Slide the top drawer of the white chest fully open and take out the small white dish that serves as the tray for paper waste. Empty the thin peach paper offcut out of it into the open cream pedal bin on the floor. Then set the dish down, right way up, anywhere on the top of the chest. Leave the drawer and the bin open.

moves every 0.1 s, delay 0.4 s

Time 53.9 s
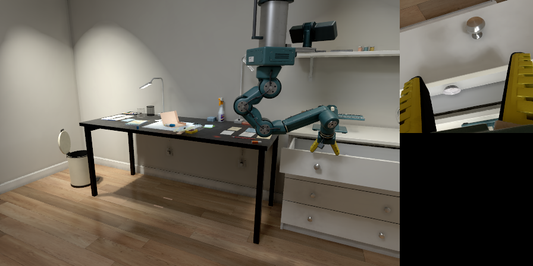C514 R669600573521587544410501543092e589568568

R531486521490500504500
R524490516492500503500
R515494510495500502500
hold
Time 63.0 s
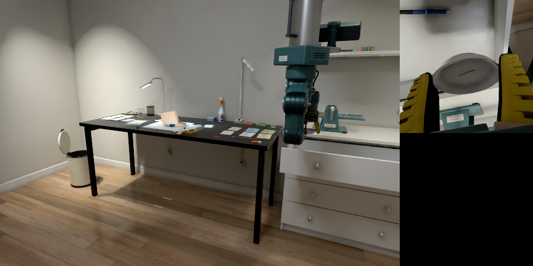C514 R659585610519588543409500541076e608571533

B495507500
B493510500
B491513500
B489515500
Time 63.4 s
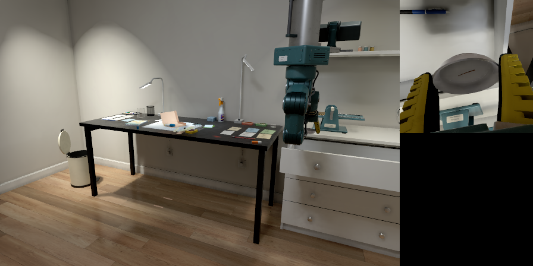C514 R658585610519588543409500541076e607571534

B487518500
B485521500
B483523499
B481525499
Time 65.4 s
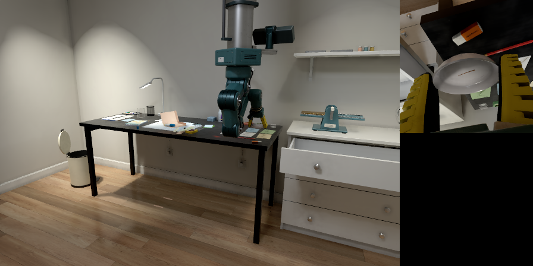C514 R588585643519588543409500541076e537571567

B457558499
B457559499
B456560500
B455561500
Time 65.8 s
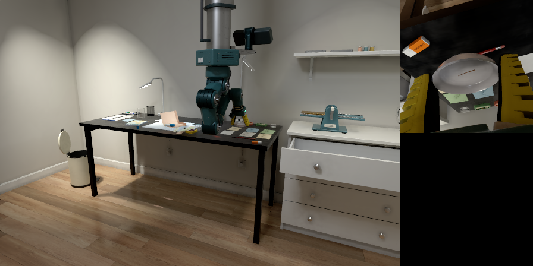C514 R558585657519588543409500541076e504571583

B454561500
B454562499
B454562499
B454562499
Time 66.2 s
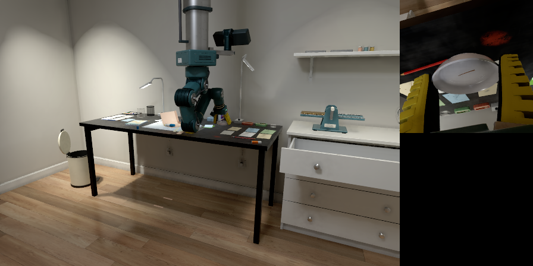C514 R530585671519588543409500541076e475571597

B454562500
B453563500
B453563500
B454562499
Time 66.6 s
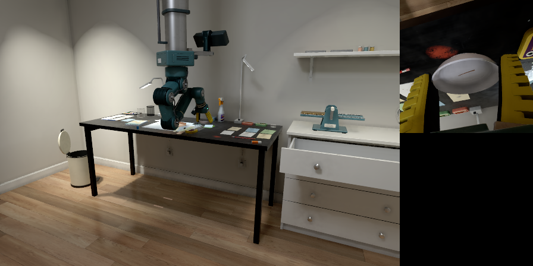C514 R503585683519588543409500541076e452571607

B454561499
B454561500
B455561500
B456560500
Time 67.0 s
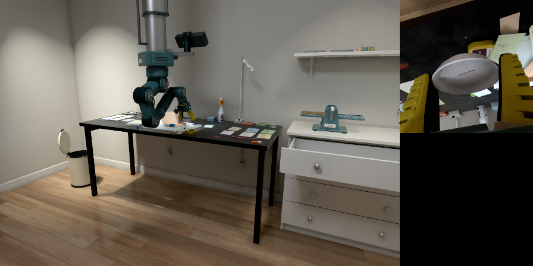C514 R469585699519588543409500541076e414571625

B456558499
B457557499
B458557500
B458556500
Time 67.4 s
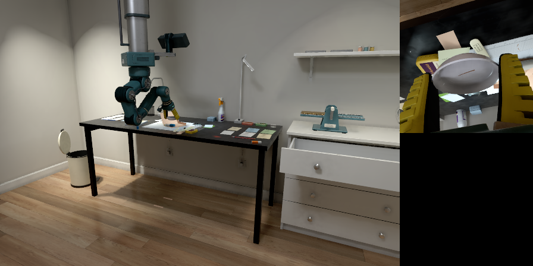C514 R443585711519588543409500541076e392571635

B459554500
B461552499
B462551499
B463549500
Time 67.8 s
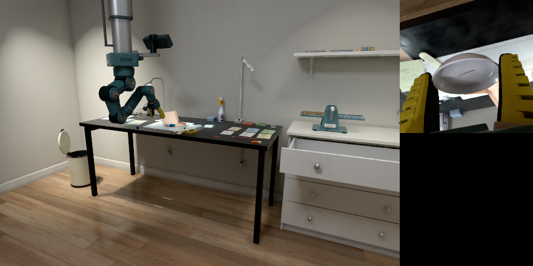C514 R412585726519588543409500542076e357571652

B464547500
B466546500
B468544499
B469541500
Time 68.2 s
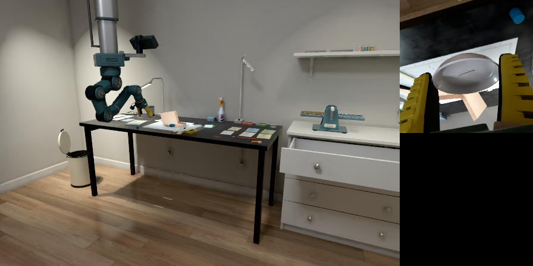C514 R387585738519588543409500542076e332571664

B470539500
B472537500
B474535499
B475533500
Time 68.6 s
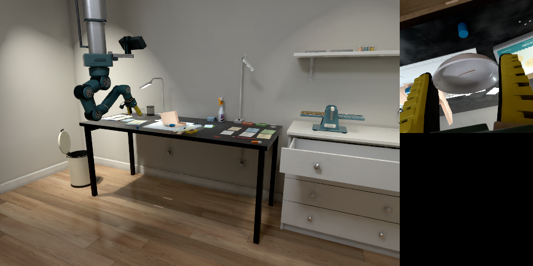C514 R365585749520588543409500542076e311571674

B477530500
B479528500
B481525499
B483523500
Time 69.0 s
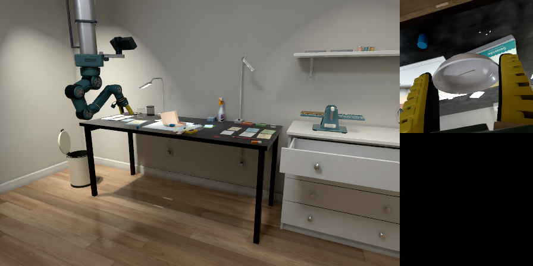C514 R348585757520588543409500542076e294571682

B485520500
B487517500
B489514500
B491512500
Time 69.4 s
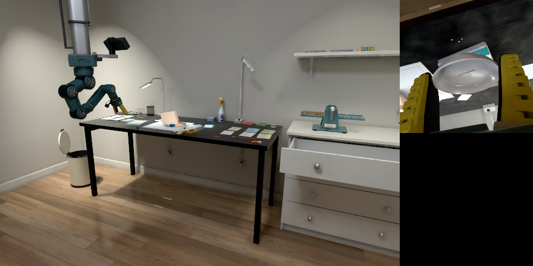C514 R334585763520588543409500542076e281571688

B493509500
B495506500
hold
B499503501
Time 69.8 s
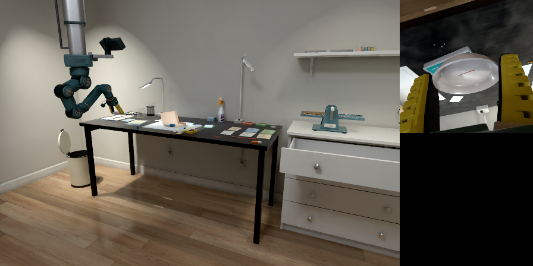C514 R326585767520588543409500542076e274571691

B496506506
B490513514
B484521523
B479528530
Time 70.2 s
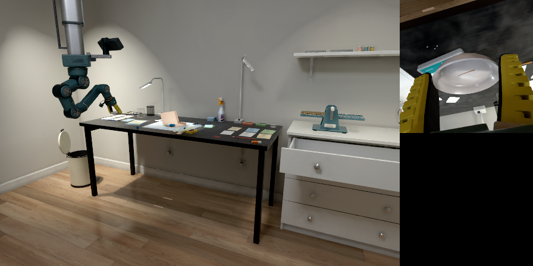C514 R324585768520588543409500542076e272571692

B476535537
B473542543
B470548548
B469554552
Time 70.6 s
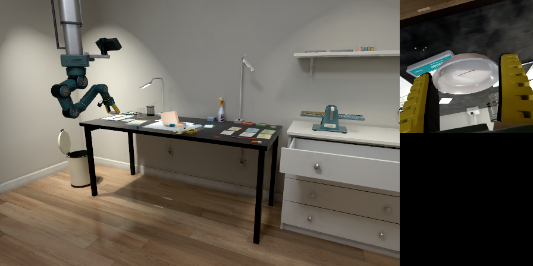C514 R314585773517588544407500537076e264571696

B469559556
B470562558
B472564559
B476565559
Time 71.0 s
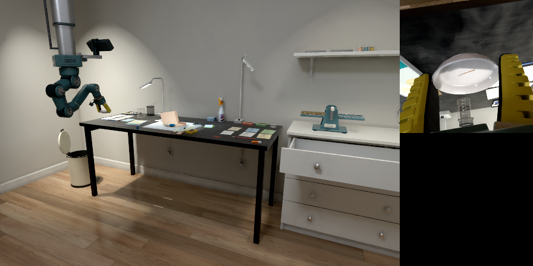C514 R286585787512588545403500525076e246571705

B479565558
B482563555
B486560552
B490555547
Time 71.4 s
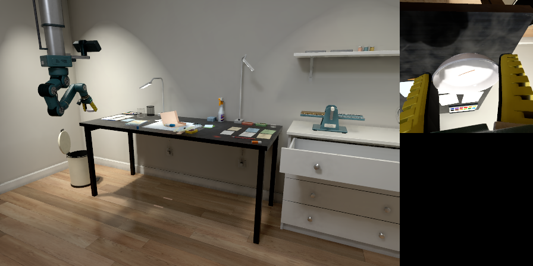C514 R248585804504588547400500508076e223571717

B493548542
B496540536
B497532529
B498524521
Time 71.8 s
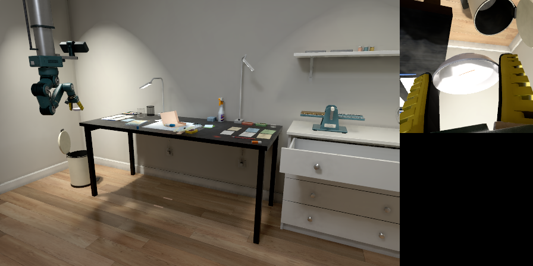C514 R211585819496588547400500492076e202571729

B500515513
B500506505
hold
hold
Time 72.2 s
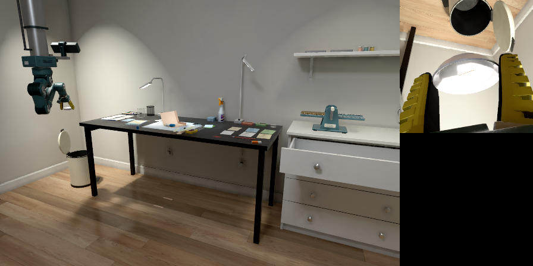C514 R189585827491588546402500482076e191571735

hold
hold
hold
R500501500
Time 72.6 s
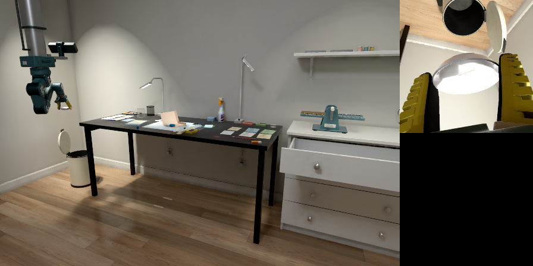C514 R186585827491588546402500480076e189571736

R500504500e500504500
R500509500e500510500
R500514500e500515501
R500518500e500518500
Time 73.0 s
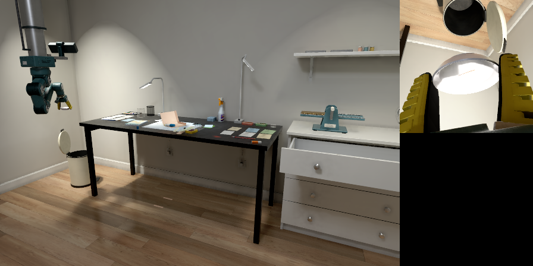C514 R186585827491588546402500480076e189571736

R500522500e500520499
R500526500e501522497
R500524500e500522498
R500522500e500521499
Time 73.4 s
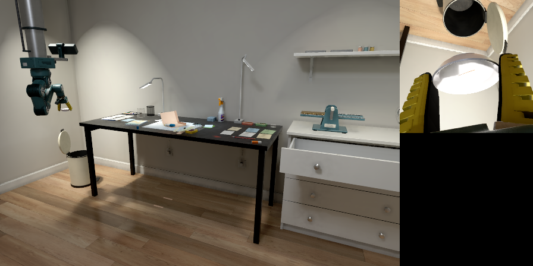C514 R186590828491588546402500480076e189576736

R500519500e500520501
R500519500e500520500
R500518500e500520500
R500520500e500520500
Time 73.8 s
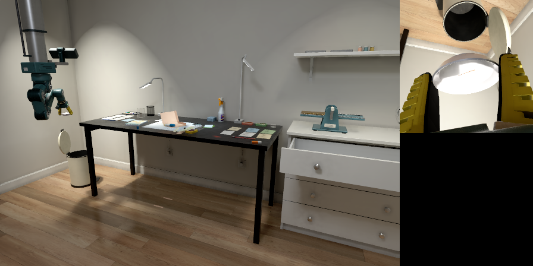C514 R186600828491588546402500480076e189585735

R500520500e500520500
R500519500e500520500
R500519500e500520500
R500519500e500520500
